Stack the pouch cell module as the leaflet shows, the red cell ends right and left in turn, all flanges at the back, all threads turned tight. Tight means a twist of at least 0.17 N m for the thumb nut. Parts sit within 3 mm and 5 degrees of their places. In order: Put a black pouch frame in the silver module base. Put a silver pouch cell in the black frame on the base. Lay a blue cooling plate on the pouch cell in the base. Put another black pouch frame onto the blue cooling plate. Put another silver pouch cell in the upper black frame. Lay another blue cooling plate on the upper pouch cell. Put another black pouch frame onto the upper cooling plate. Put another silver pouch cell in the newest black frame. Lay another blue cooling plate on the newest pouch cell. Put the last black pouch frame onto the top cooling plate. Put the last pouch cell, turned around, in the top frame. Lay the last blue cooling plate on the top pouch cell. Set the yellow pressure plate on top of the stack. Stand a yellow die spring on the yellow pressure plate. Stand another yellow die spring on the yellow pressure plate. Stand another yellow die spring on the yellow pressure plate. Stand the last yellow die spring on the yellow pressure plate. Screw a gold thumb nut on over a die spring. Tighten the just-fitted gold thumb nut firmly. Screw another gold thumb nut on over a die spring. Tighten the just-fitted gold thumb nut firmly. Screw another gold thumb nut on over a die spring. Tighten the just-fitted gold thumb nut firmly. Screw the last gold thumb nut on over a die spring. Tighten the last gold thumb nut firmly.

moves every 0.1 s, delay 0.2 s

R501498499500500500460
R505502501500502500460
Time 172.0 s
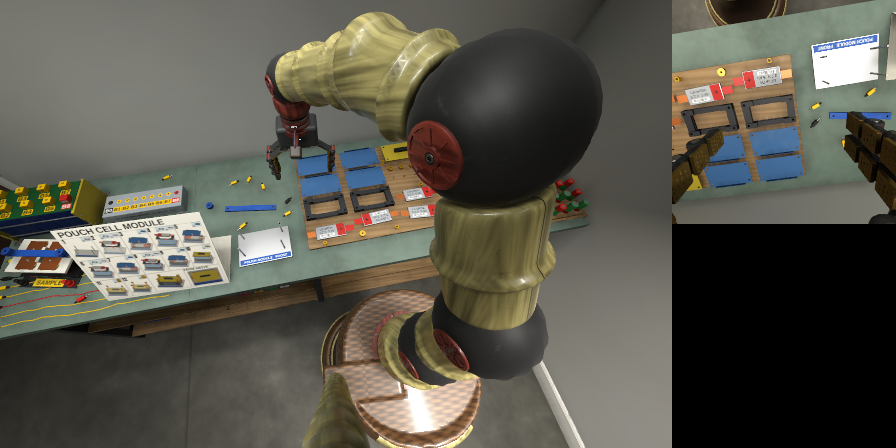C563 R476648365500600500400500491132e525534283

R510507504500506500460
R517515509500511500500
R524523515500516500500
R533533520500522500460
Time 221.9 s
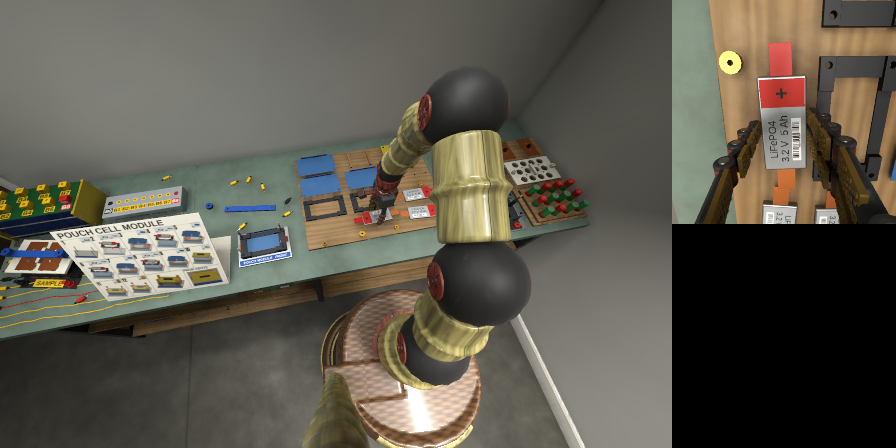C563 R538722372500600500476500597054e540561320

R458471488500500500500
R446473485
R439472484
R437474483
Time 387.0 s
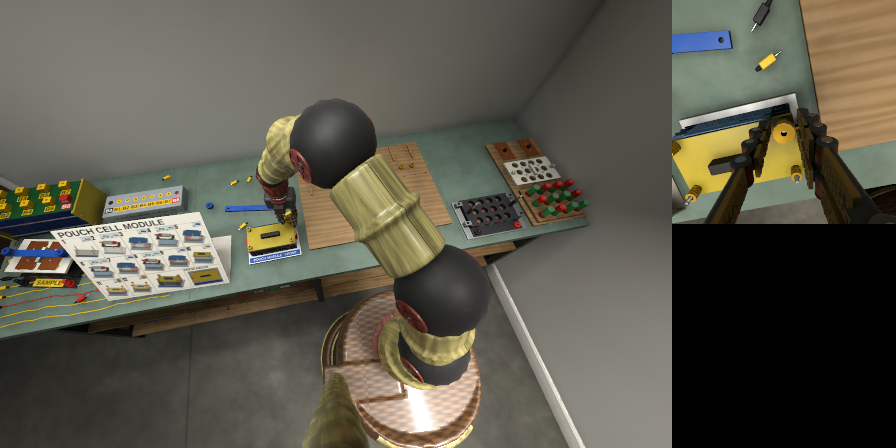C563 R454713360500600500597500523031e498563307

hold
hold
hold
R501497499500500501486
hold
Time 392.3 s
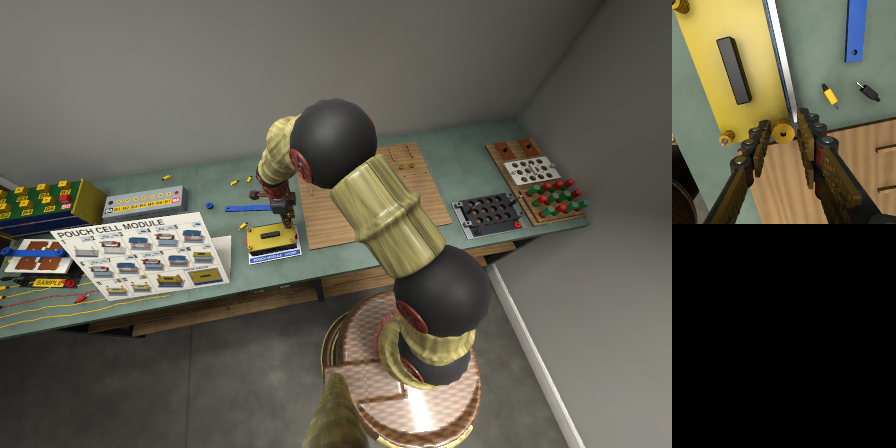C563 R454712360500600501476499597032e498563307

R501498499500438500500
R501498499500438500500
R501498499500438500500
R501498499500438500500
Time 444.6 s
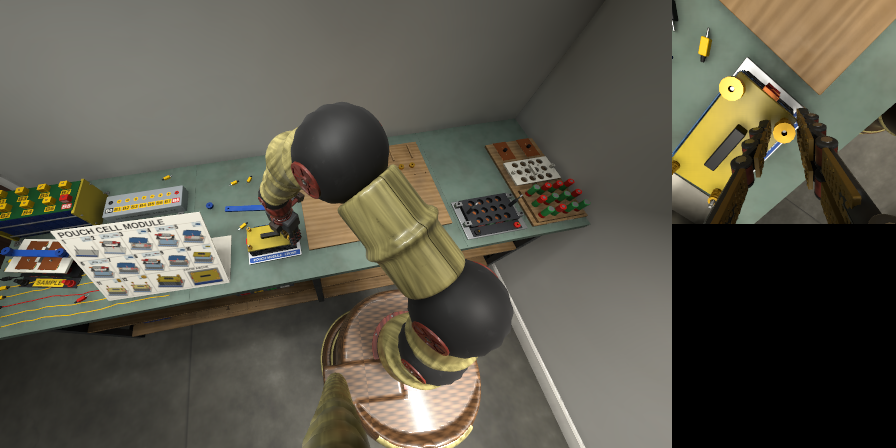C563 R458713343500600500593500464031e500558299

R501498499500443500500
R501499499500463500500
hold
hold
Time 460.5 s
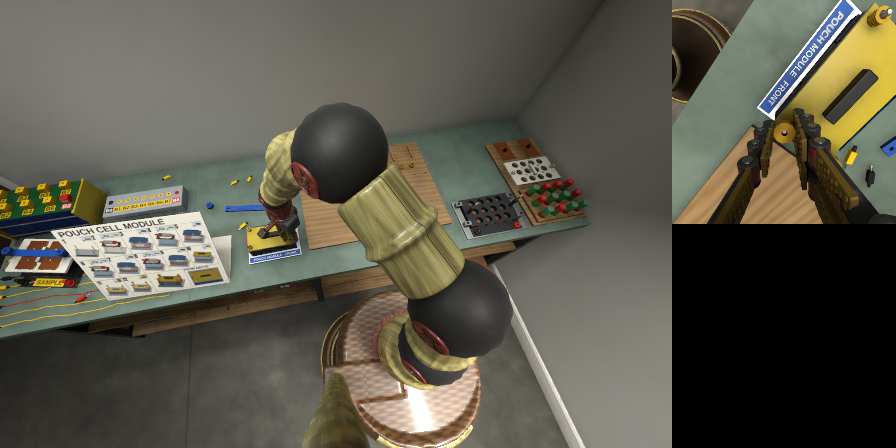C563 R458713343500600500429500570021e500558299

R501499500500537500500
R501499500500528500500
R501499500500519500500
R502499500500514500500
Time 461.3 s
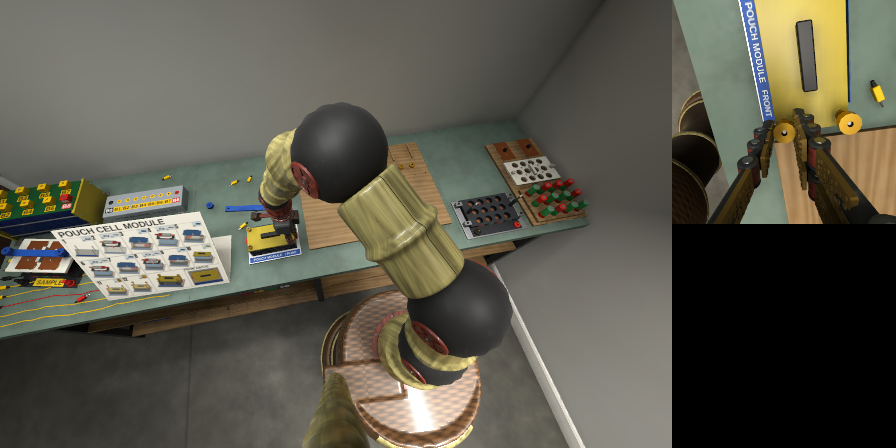C563 R458713343500600500495500600021e500558299

R502499500500512500500
R502499500500512500500
R502499500500513500500
R502499500500513500500
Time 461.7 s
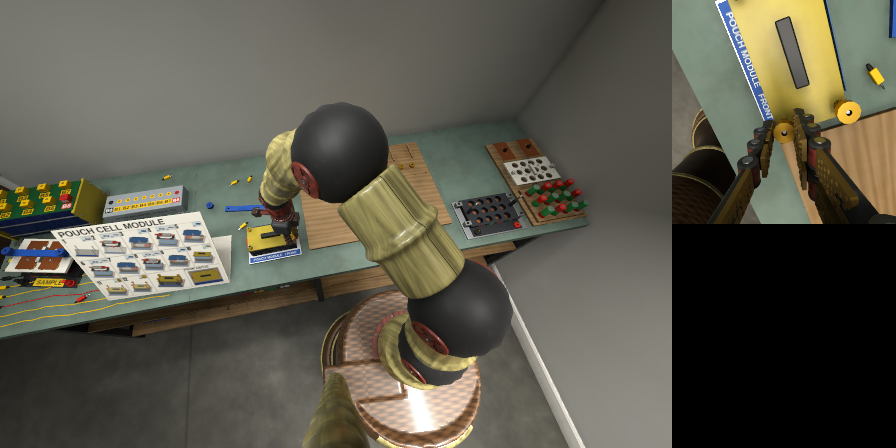C563 R458713343500600500512500599021e500558299

R502499500500515500500
R502499500500523500500
R502499500500530500500
R502499500500522500500
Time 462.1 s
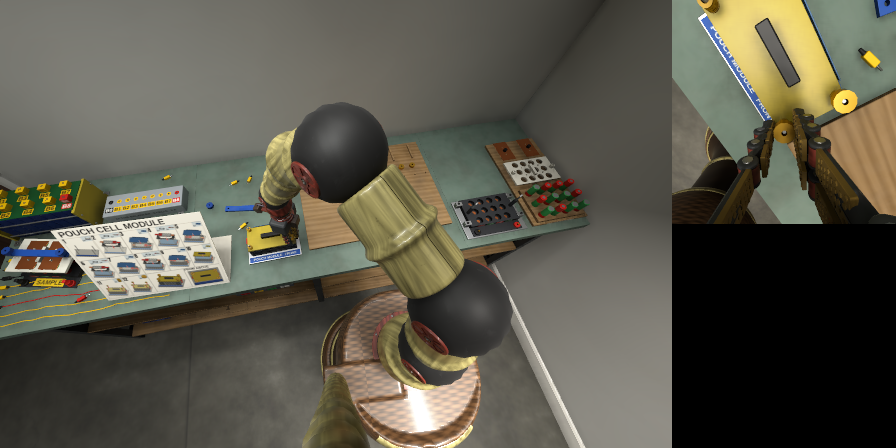C563 R458713343500600500533500594021e500558299

hold
hold
hold
R501498499
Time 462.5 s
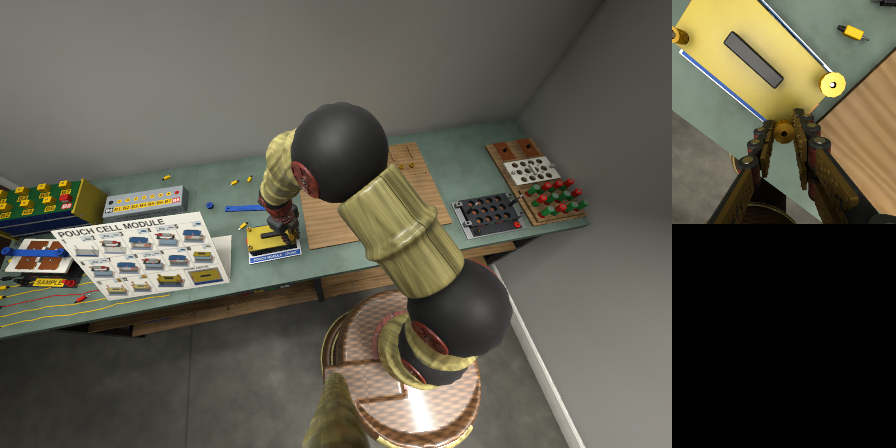C563 R458713343499600500555500583021e500558299

hold
hold
hold
R501498499500500500510
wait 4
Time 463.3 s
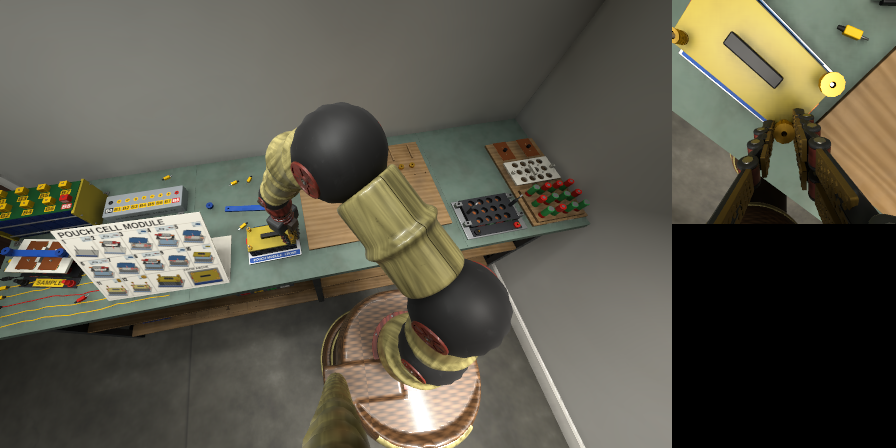C563 R458713343500600500555500583021e500558299

hold
R502499499500491500500
R502499499501470500500
R502499499501451500500
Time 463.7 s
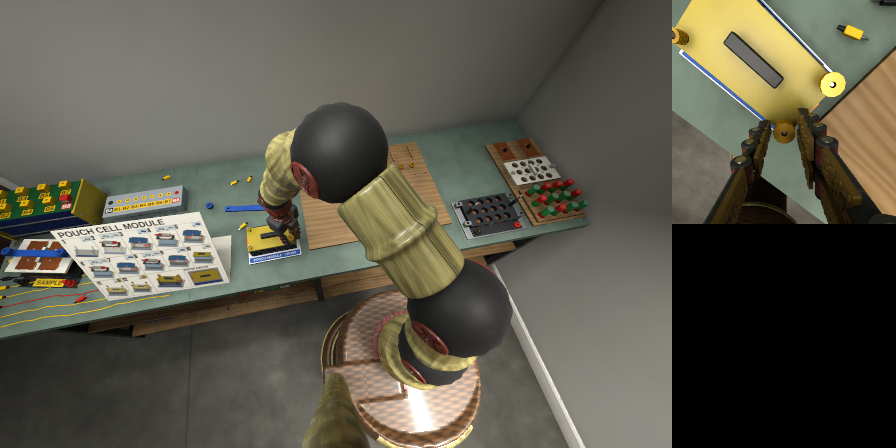C563 R458713343500600500555500584031e500558299

R502498499500443500500
R502498499500441500500
R501498500500441500500
R501498499500441500500
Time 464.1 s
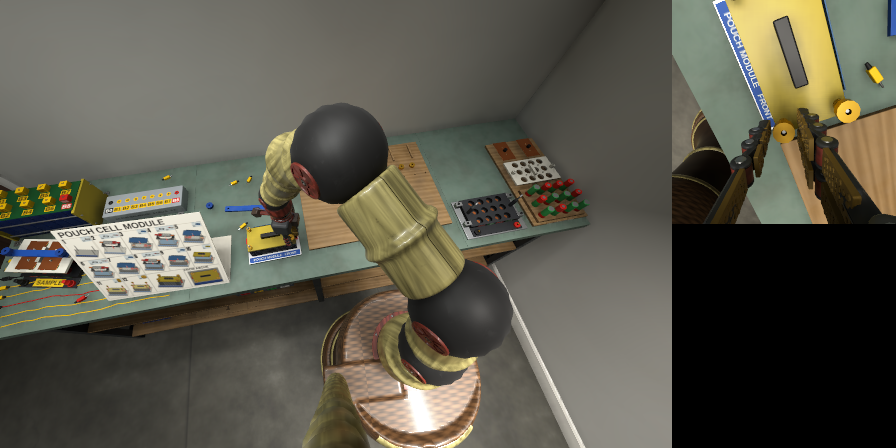C563 R458713343500600500489500599031e500558299

R501498499500442500500
R501498499500442500500
R501499499500441500500
R501499499500441500500
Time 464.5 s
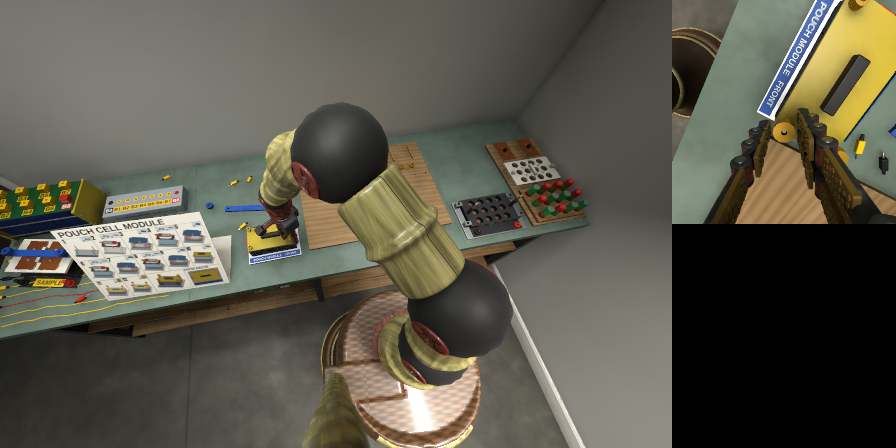C563 R458713343500600500418500557031e500558299

R501498499500442500500
R501498500500442500500
R501498500500441500500
R501498499500450500500
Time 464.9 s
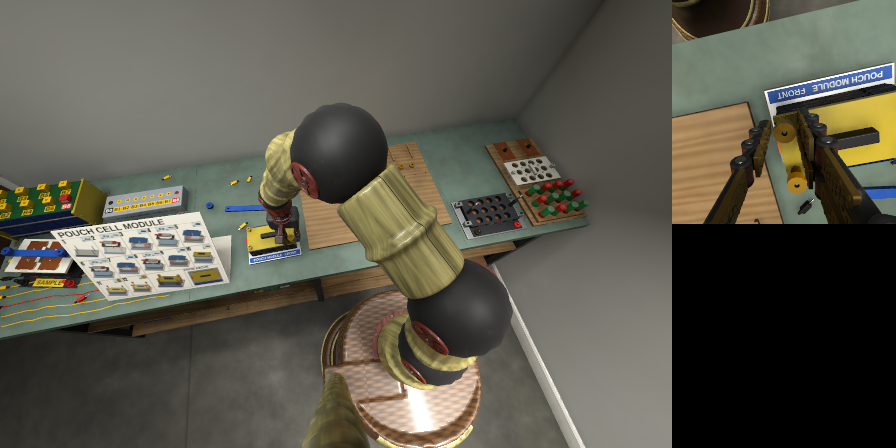C563 R458713343500600500403500476031e499558299

R501498499500472501500
hold
hold
hold
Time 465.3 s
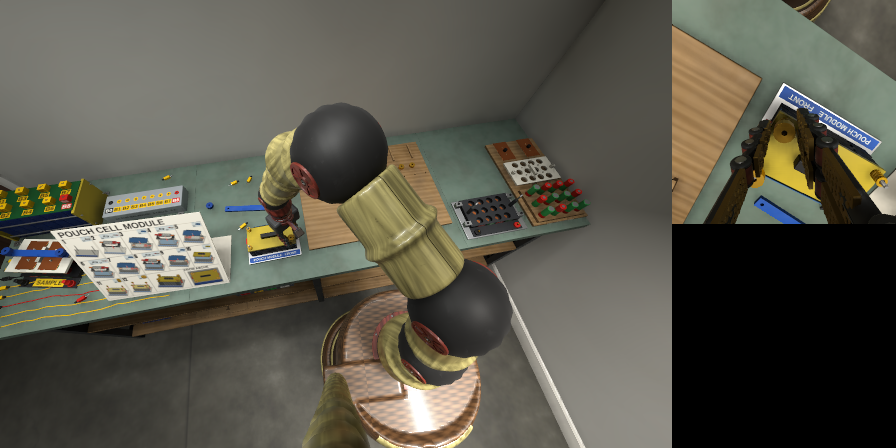C563 R458713343500600500431500428031e500558299

R501498499500500500469
hold
hold
hold
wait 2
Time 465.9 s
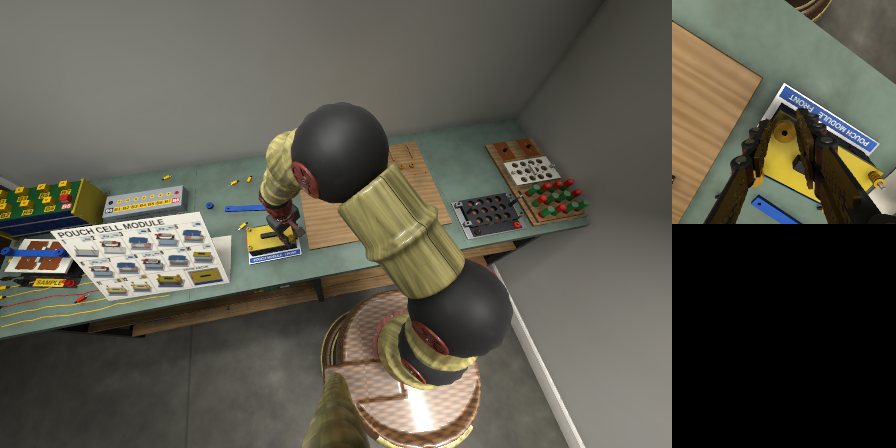C563 R458713343500600500431500428026e500558299

hold
hold
hold
hold
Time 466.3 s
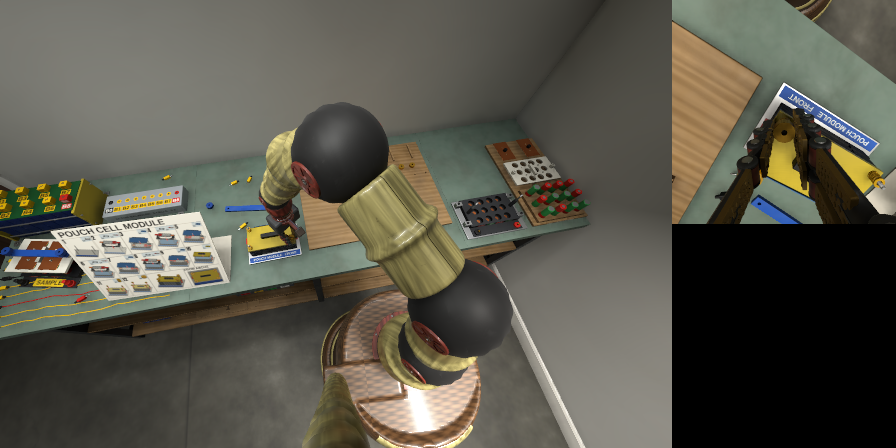C563 R458713343500600500431500428022e500558299

R501499499500505500500
R501499499500519500500
R501499499500532500500
R501499499500538500500
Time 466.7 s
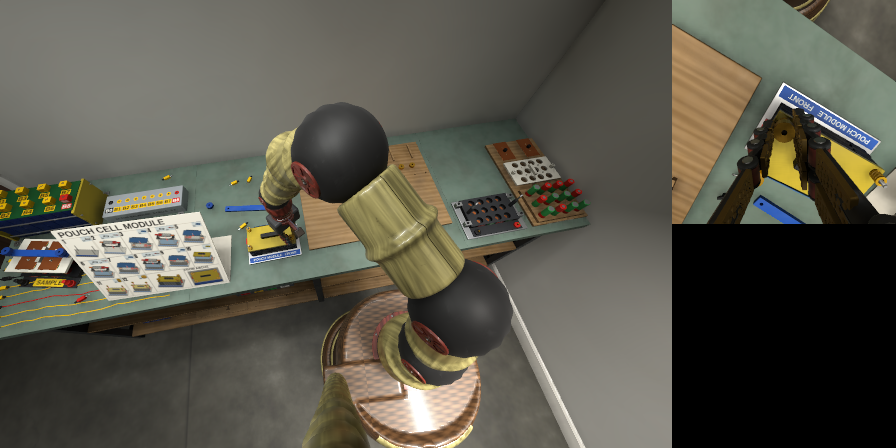C563 R458713343500600500424500436021e500558299

R501499499500534500500
R501499499500525500500
R501499499500517500500
R501499499500514500500
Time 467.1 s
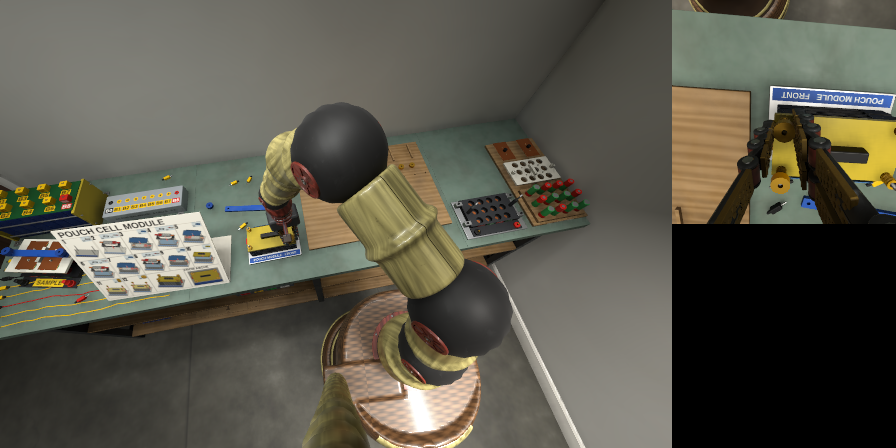C563 R458713343500600500403500476021e499558299

R501499499500513500500
R501499499500513500500
R501499499500513500500
R501499499500513500500
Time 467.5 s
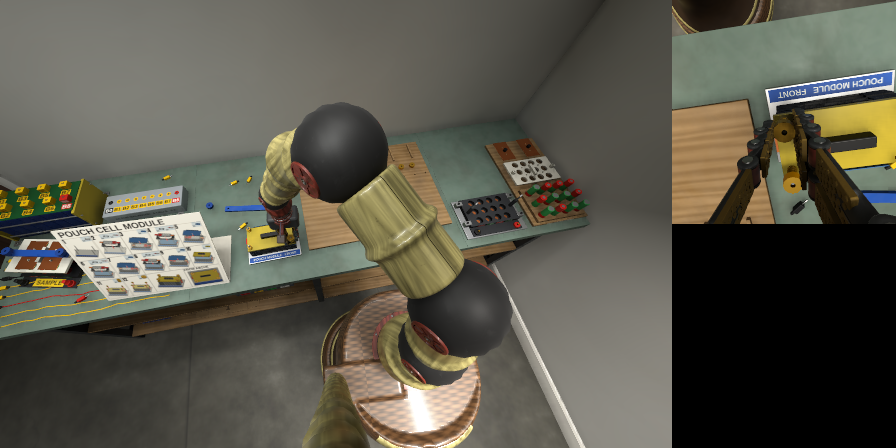C563 R458713343500600500400500495021e499558299

R501499499500513500500
R501499499500513500500
R501498499500513500500
R501498499500513500500
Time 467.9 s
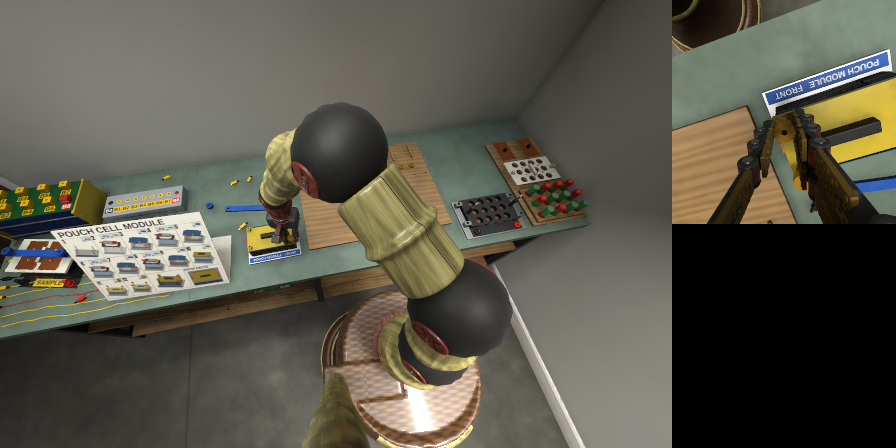C563 R458713343500600500401500513021e499558299

R501498499500513500500
R501498499500513500500
R501498499500513500500
R501499499500513500500
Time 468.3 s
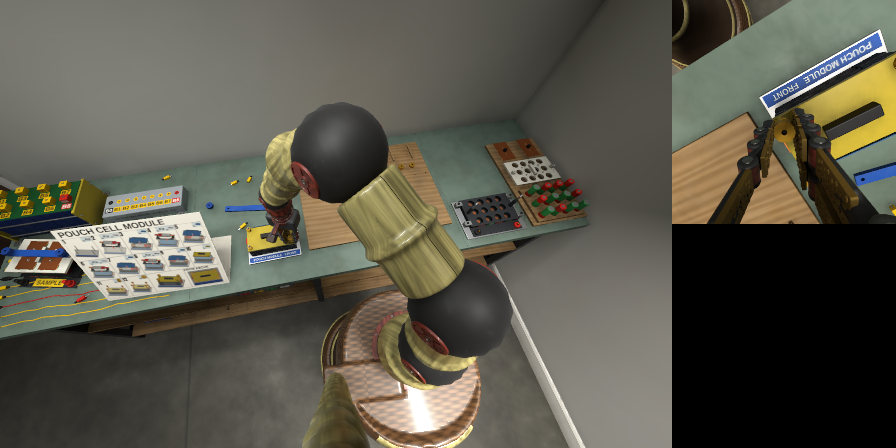C563 R458713343500600500405500530021e500558299

R501499499500513500500
R501499499500513500500
R501499499500513500500
R501499499500513500500
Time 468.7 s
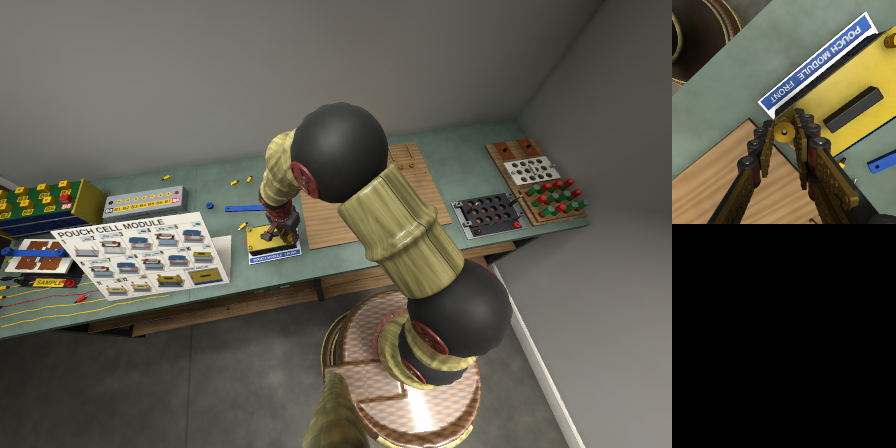C563 R458713343500600500412500547021e499558299

R501498499500513500500
R501498499500513500500
R501498500500514500500
R501498500500514500500
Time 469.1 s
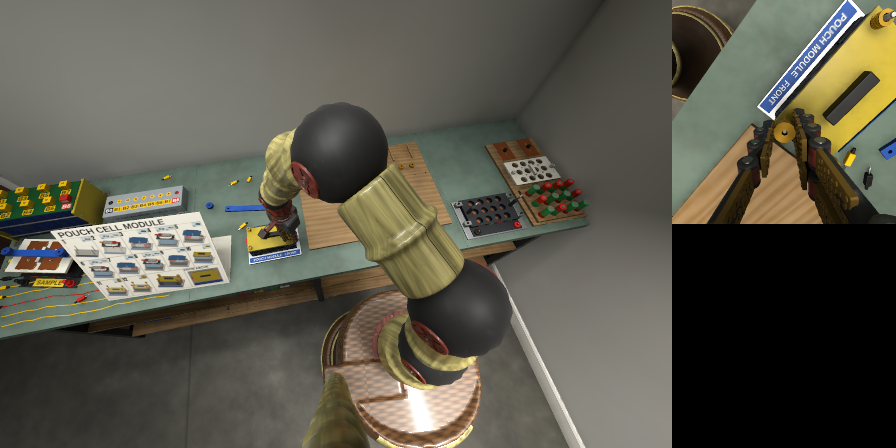C563 R458713343500600500421500561021e500558299

R501498500501517500500
R501498500501526500500
R501498500500534500500
R501498500500537500500
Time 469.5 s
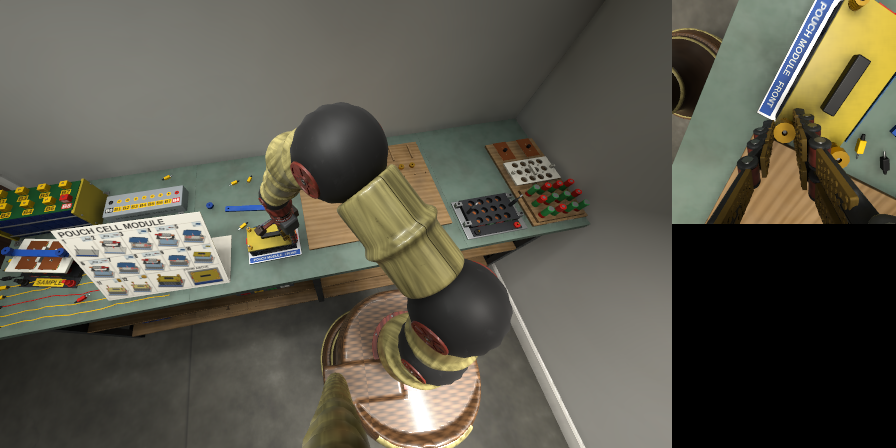C563 R458713343500600500440500580021e500558299

R502498500500538500500
R501498499500500500500
hold
hold
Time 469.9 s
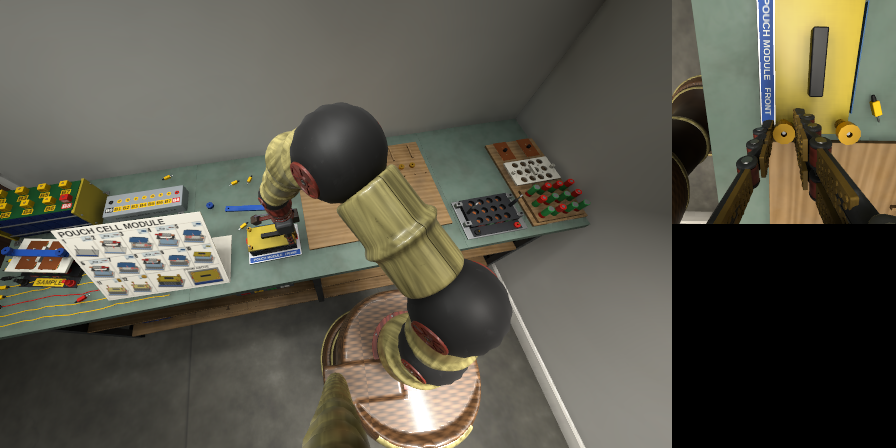C563 R458713343500600500471500596021e500558299

R500498499
hold
R500498499500500500512
hold
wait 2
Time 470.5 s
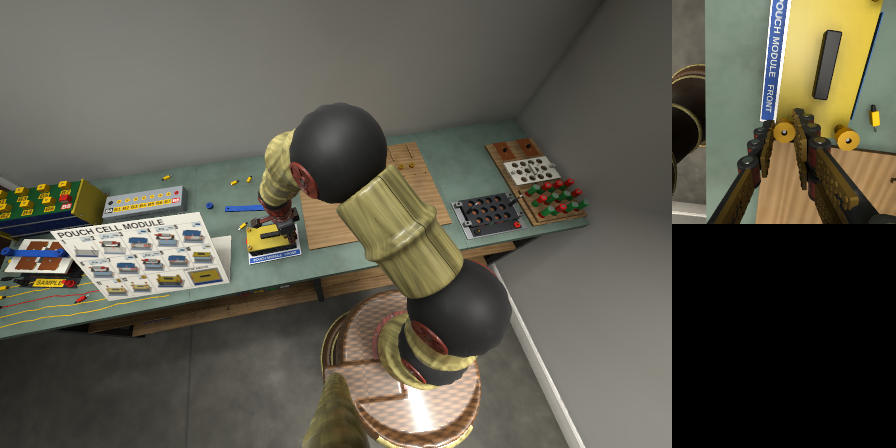C563 R458713343500600500463500593021e499558299

hold
hold
hold
hold
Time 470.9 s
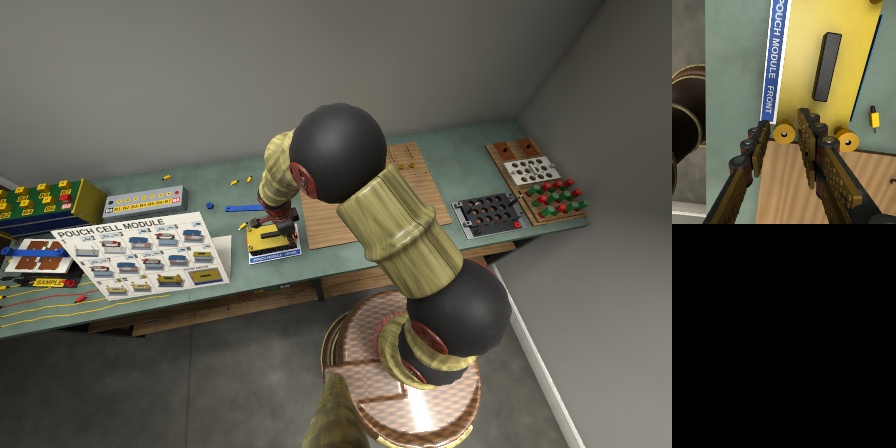C563 R458713343500600500463500593033e499558299

hold
R501490499
R502481500500499500500
R504470502500497501500
R510466505500494500500
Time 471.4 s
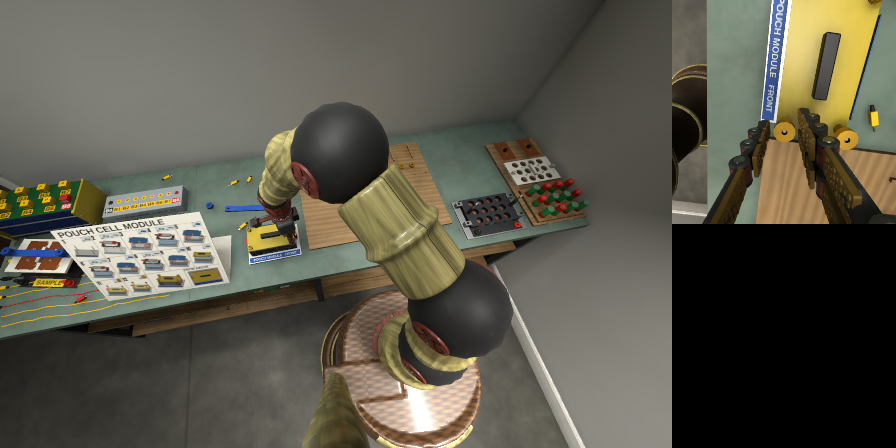C563 R458710343500600500462500593033e501556297

R519471514500487500500
R530483523500479500500
R542493534500470500500
R549497541500464500500
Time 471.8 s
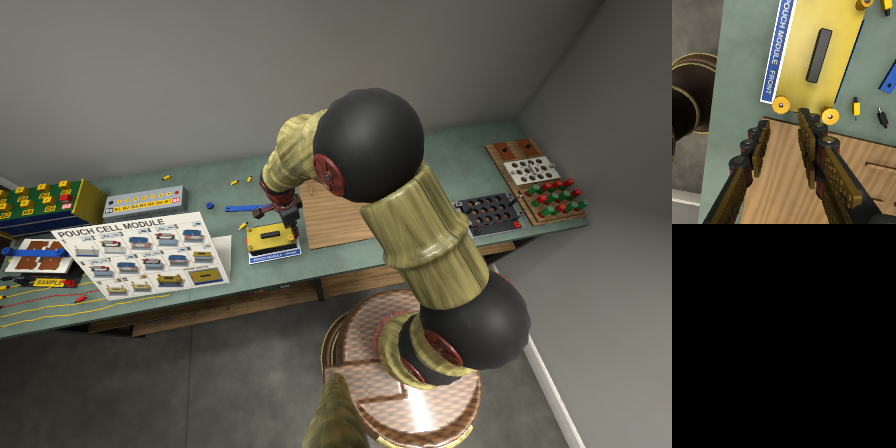C563 R465699349500600500446500584033e508550296

R554498544500461499500
R555498544501460499500
R556499544501459499500
R556499545501459500500
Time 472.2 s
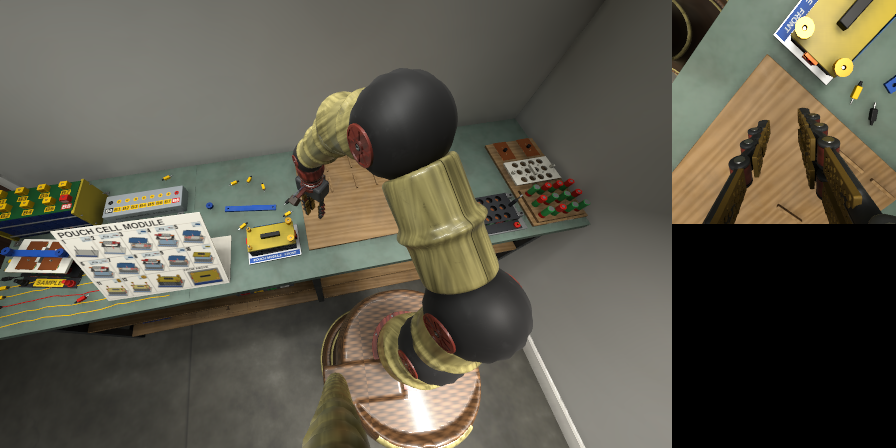C563 R486699366499600499410500544033e518551304

R556499545501459500500
R555499545501459499500
R555500545501459499500
R555502545501459499500
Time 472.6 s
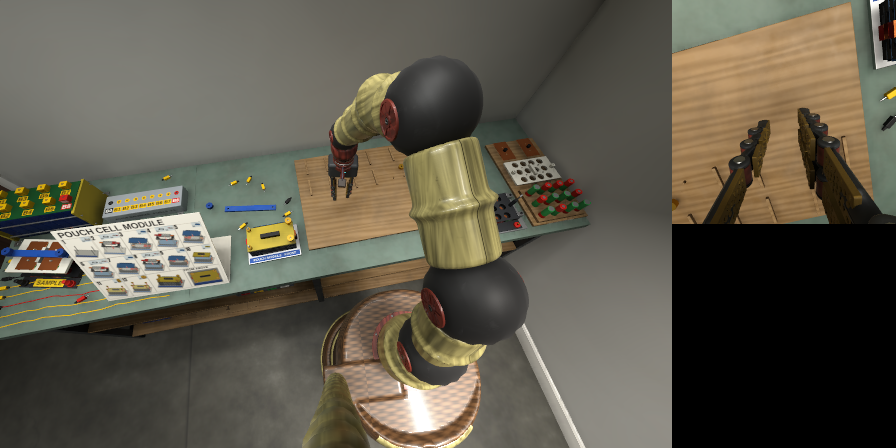C563 R508699385499600499401499487033e528555314

R555505545502459499500
R555509544502460499500
R554515544501460500500
R553519544501460500500
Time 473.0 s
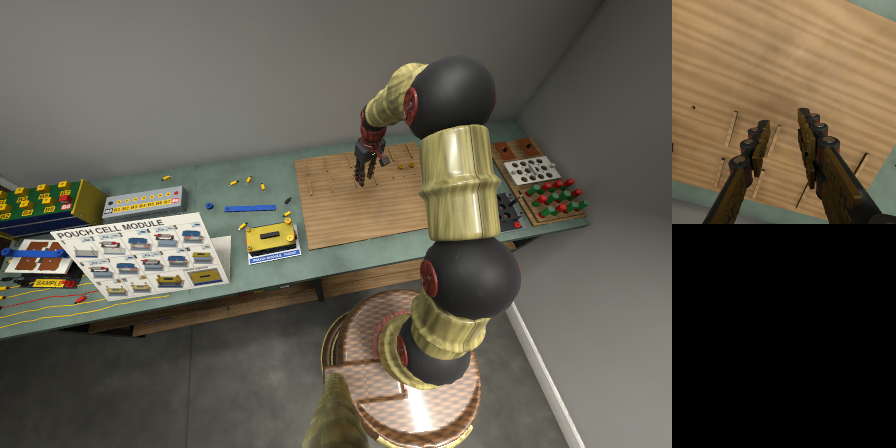C563 R531701404499600499425499434033e538562325

R552523543502461499500
R552523542502462499500
R549523540502463499500
R546521538502466500500
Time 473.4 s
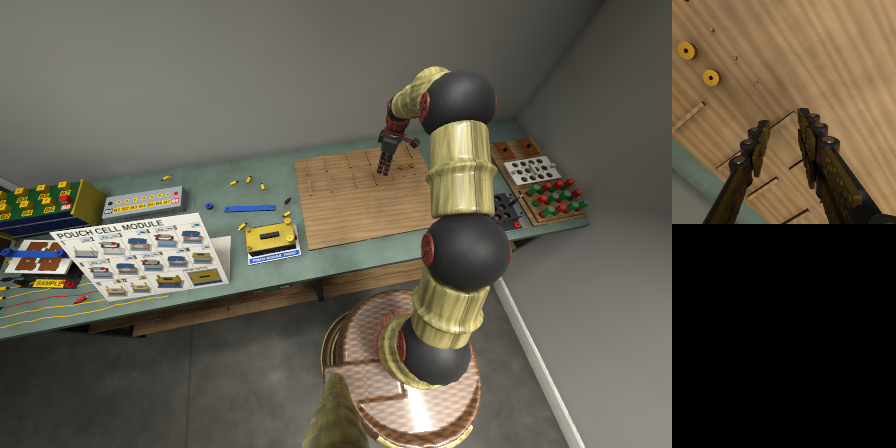C563 R553710421499600499472499404033e548577338

R538519531502471500500
R530516524502477499500
R517513514501486499500
R506512506501494499500
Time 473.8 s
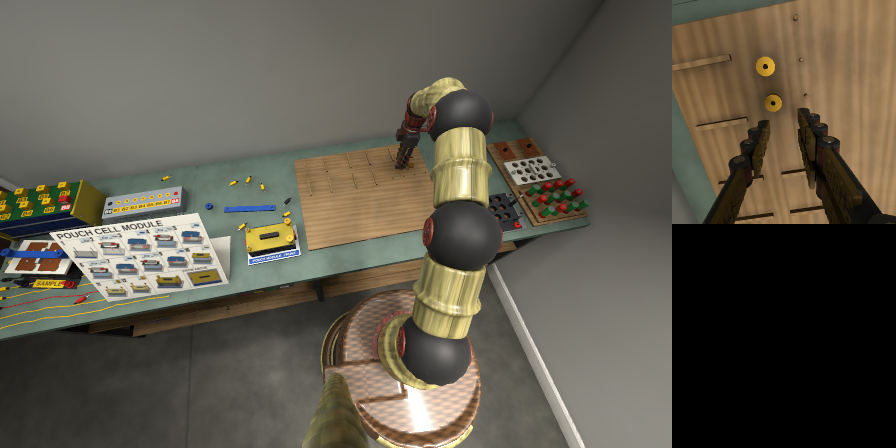C564 R569719435499600499514500401033e557592347

R500507501501498499500
hold
R499498500
hold
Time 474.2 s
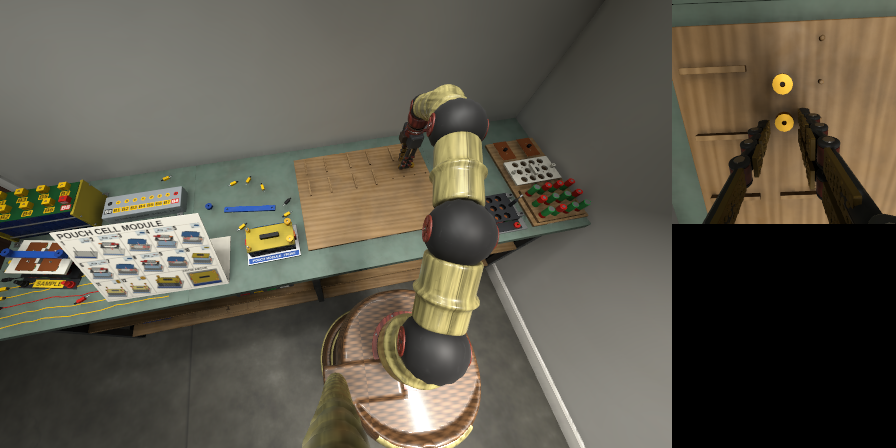C564 R571722437500600500520500402033e558595349

hold
hold
R498498499
hold
hold
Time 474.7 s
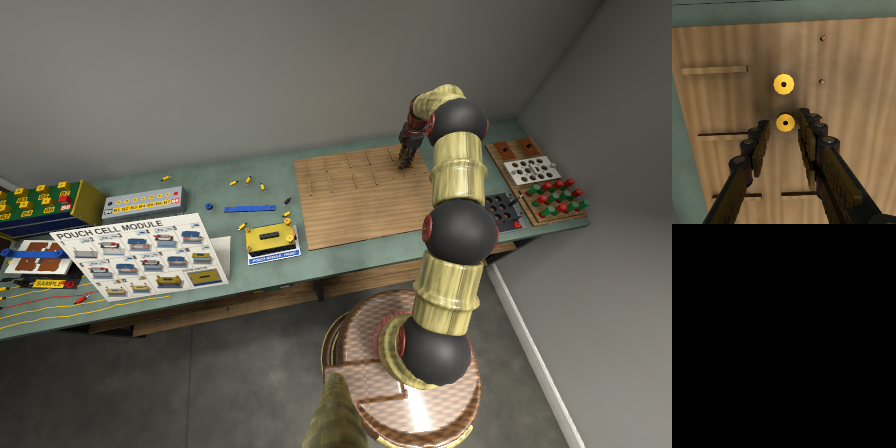C564 R571723437500600500520500402033e558596349

hold
R500505498
R500511497
R500514497
R500511498
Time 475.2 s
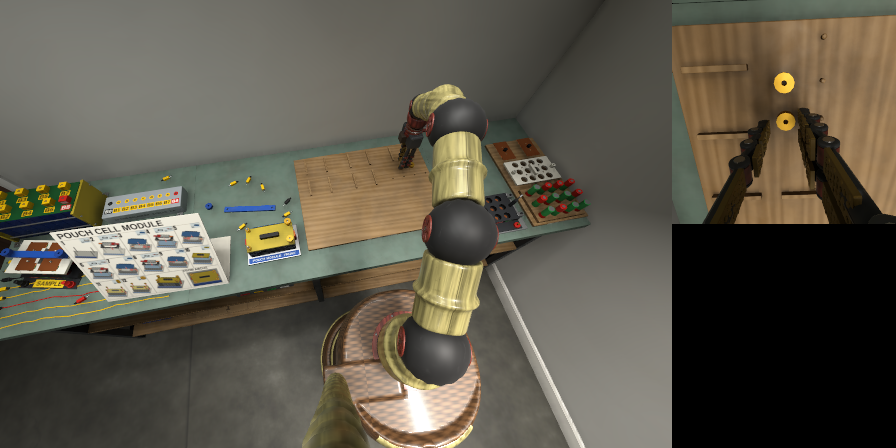C563 R571724437500600500520500402033e558597350

R500506498
hold
hold
R499498499500500500485
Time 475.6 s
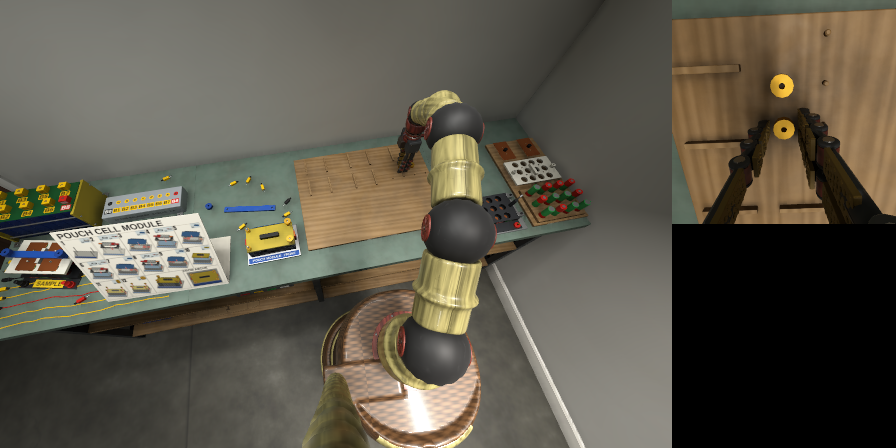C564 R571729436500600500520500402033e558599350

hold
hold
hold
hold
